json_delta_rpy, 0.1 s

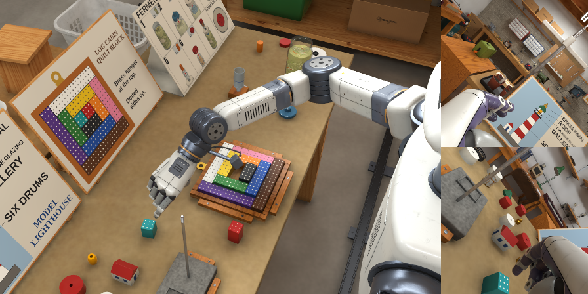R 594 -18 80, 33 19 -93, 6 97 22, 32, tips 15 14 124, 15 79 126, 6 43 74, -10 40 66, -21 39 60. L 454 421 257, 65 -76 -6, -76 -65 -3, 96, tips 15 12 123, 21 -106 124, 4 -106 125, -13 -107 122, -28 -104 102. Base. Camera 197 569 1043, 27 -62 -74, -92 -39 0

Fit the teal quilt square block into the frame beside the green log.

{"right": {"position": {"x": 6.9, "y": 11.2, "z": -3.5}, "rotation": {"roll": -2.4, "pitch": -1.7, "yaw": 4.2}}}
